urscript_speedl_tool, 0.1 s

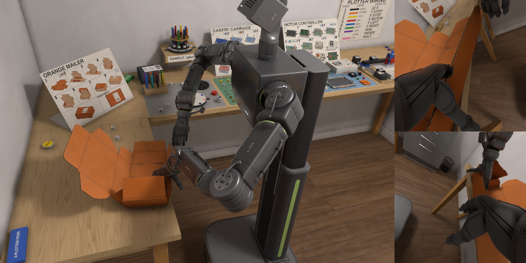R -52 888 1172, 0 100 0, -21 0 -98, 64, tips 13 6 106, 18 80 106, 4 85 105, -10 91 102, -24 88 85. L -103 905 931, 8 99 -7, 81 -11 -57, 81, tips 12 22 97, 17 -101 97, 3 -102 98, -10 -101 96, -23 -97 78. Base. Camera 1769, 0 57 82, 100 -1 0

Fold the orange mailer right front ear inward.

speedl(in_tool([-0.114, 0.031, -0.032, -0.05, 0.03, -0.19]), a=5) # right
rq_move(0) # right
set_thumb([0.000, 0.000, 0.000]) # right
set_index([0.000, 0.000, 0.000]) # right
set_middle([0.000, 0.000, 0.000]) # right
set_ring([0.000, 0.000, 0.000]) # right
set_little([0.000, 0.011, -0.001]) # right
speedl(in_tool([0.000, 0.000, 0.000, 0.00, 0.00, 0.00]), a=5) # left
rq_move(0) # left
set_thumb([0.004, -0.010, 0.001]) # left
set_index([0.000, 0.000, 0.000]) # left
set_middle([0.000, 0.000, 0.000]) # left
set_ring([0.000, 0.000, 0.000]) # left
set_little([0.000, 0.000, 0.000]) # left
set_base([0.000, 0.000, 0.00])
